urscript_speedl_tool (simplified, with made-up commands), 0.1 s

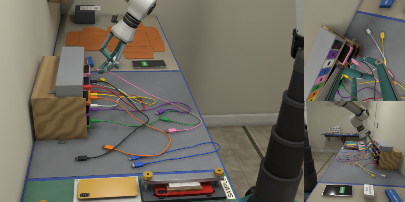R -160 616 1280, -52 85 -4, 85 52 9, 40, tips 0 53 154, 12 5 200, -12 5 200. Base. Camera 1596, 3 50 86, 100 -5 0

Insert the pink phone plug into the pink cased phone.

speedl(in_tool([-0.010, -0.010, -0.001, 0.00, 0.00, 0.00]), a=5)
rq_move(201)
set_thumb([0.000, 0.000, 0.000])
set_index([0.000, 0.000, 0.000])
set_middle([0.000, 0.000, 0.000])
set_base([0.000, 0.000, 0.00])
